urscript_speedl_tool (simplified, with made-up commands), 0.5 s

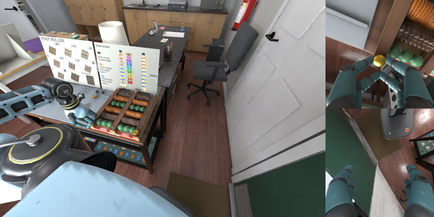R 397 287 -22, 0 100 0, -74 0 67, 112, tips 19 -66 131, 19 66 131, -19 66 131, -19 -66 131. L -368 479 319, 0 100 0, 99 0 10, 19, tips 19 17 130, 19 -18 131, -19 -5 127, -19 5 127. Base. Head 33 49. Camera 550, 0 75 66, 100 0 0

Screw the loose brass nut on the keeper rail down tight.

right: speedl(in_tool([-0.001, 0.000, 0.000, 0.00, 0.00, 0.00]), a=5)
right: rq_move(0)
right: set_thumb([0.000, 0.000, 0.000])
right: set_index([0.000, 0.000, 0.000])
right: set_middle([0.000, 0.000, 0.000])
right: set_ring([0.000, 0.000, 0.000])
left: speedl(in_tool([0.019, -0.034, -0.001, 0.01, -0.01, 2.12]), a=5)
left: rq_move(246)
left: set_thumb([-0.001, 0.003, 0.002])
left: set_index([0.002, -0.004, 0.002])
left: set_middle([0.000, -0.002, 0.002])
left: set_ring([0.000, 0.002, 0.002])
set_base([0.000, 0.000, 0.000])
set_head([0.00, 0.00])
